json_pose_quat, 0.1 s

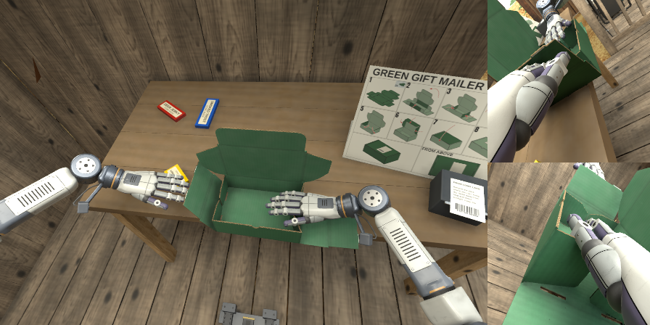R 494 -219 807, -9 46 -88, 16 88 44, 29, tips 56 104 74, 27 143 97, 5 153 102, -18 144 97, -40 122 85. L 519 179 872, 0 -31 -95, 0 95 -31, 28, tips 56 -104 74, 26 -140 101, 4 -153 102, -18 -145 97, -40 -123 85. Base. Camera 181 -159 1533, 59 13 -80, 8 -99 -10
{"right": {"position": [0.494, -0.219, 0.807], "rotation": [0.061, -0.067, -0.968, -0.234], "gripper": 0.029, "thumb": [0.056, 0.104, 0.074], "index": [0.027, 0.143, 0.097], "middle": [0.005, 0.153, 0.102], "ring": [-0.018, 0.144, 0.097], "little": [-0.040, 0.122, 0.085]}, "left": {"position": [0.519, 0.179, 0.872], "rotation": [0.001, 0.001, 0.987, -0.159], "gripper": 0.028, "thumb": [0.056, -0.104, 0.074], "index": [0.026, -0.140, 0.101], "middle": [0.004, -0.153, 0.102], "ring": [-0.018, -0.145, 0.097], "little": [-0.040, -0.123, 0.085]}, "base": [0.000, 0.000, 0.000]}

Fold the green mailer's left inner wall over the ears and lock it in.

{"right": {"position": [0.494, -0.219, 0.796], "rotation": [0.064, -0.068, -0.969, -0.228], "gripper": 0.031, "thumb": [0.054, 0.102, 0.078], "ring": [-0.018, 0.144, 0.098], "little": [-0.040, 0.121, 0.087]}, "left": {"position": [0.522, 0.139, 0.877], "rotation": [-0.005, 0.022, 0.984, -0.177], "index": [0.026, -0.143, 0.097], "middle": [0.004, -0.154, 0.102]}}
